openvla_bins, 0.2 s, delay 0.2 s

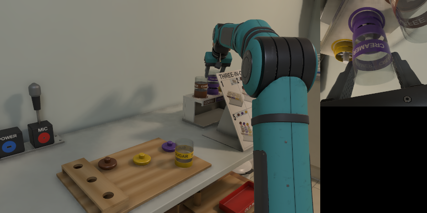R 252 -149 1177, -3 63 78, -100 -1 -3, 57. Camera 1249, 2 -95 -31

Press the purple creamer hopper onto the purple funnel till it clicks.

128 135 131 128 128 128 108
